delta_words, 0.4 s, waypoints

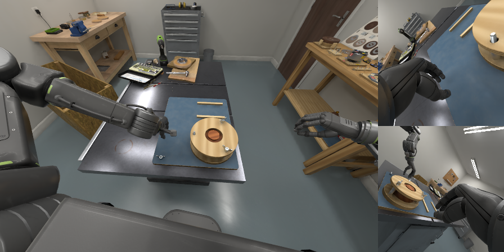R 367 335 250, -47 82 33, -66 -58 48, 5, tips 13 31 104, 17 48 105, 3 49 105, -11 49 103, -23 51 92. L -105 439 318, 0 100 0, -8 0 -100, 27, tips 13 -20 105, 18 -59 106, 4 -60 105, -10 -60 102, -23 -62 92. Base. Camera 517, 0 78 63, 100 0 0

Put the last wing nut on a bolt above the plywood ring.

R right 1 down 1 away 3 open 1t500499500i500500500m500500500r500500500l500500500 L right 1 down 1 away 2 close 1t500500500m500500500r500500500l500500500 B474500500
